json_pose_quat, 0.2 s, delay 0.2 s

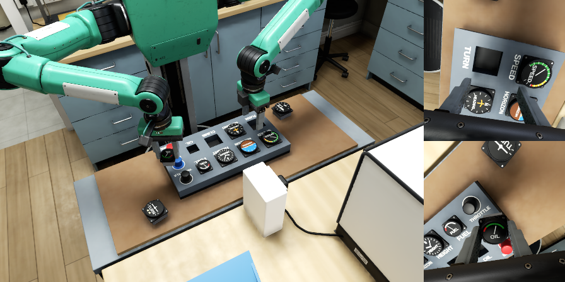R 578 -227 135, 0 0 -100, -47 -88 0, 41. L 540 71 103, 0 0 -100, 100 3 0, 72. Base. Camera 1215 -342 810, -65 26 -71, 44 90 -7
{"right": {"position": [0.578, -0.227, 0.135], "rotation": [0.000, 0.970, -0.243, -0.002], "gripper": 0.041}, "left": {"position": [0.540, 0.071, 0.103], "rotation": [0.003, 0.696, 0.718, -0.001], "gripper": 0.072}, "base": [0.000, 0.000, 0.000]}

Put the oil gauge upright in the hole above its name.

{"right": {"position": [0.527, -0.148, 0.114], "rotation": [0.000, 0.999, -0.039, -0.001], "gripper": 0.031}, "left": {"position": [0.510, 0.163, 0.094], "rotation": [-0.002, 0.691, 0.723, 0.000]}}
